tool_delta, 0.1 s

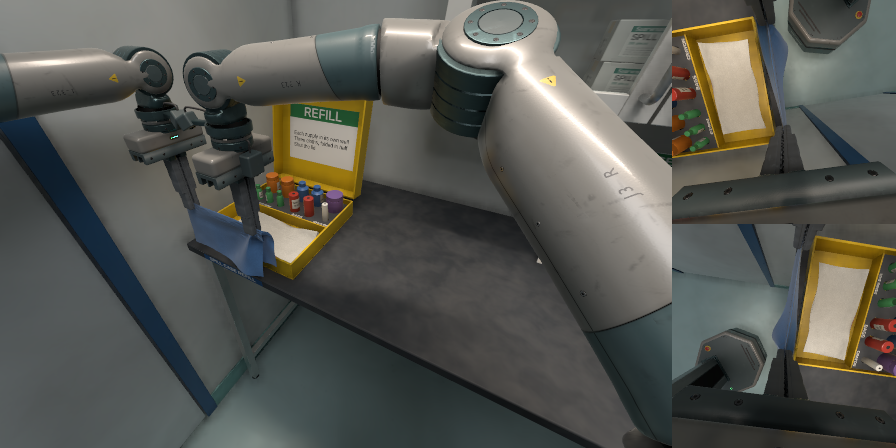R -165 321 427, 0 100 0, 49 0 87, 2. L -326 321 519, 0 100 0, -50 0 -87, 2. Base. Head -2 36. Camera 479, 0 59 81, 100 0 0

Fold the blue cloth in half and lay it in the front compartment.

R500518505500500500498 L500481505500500500498 B500500500
